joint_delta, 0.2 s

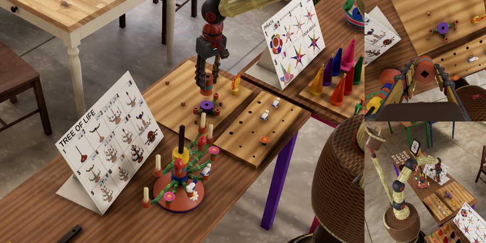R joints -24 14 29 81 0 56 38, 592 245 283, 1 0 -100, -24 -97 0, 42. Torso joints 271. Base. Camera -284 1311 1387, 49 -53 -69, -71 -71 4

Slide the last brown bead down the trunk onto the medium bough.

R456490486496506525576490 B500500500
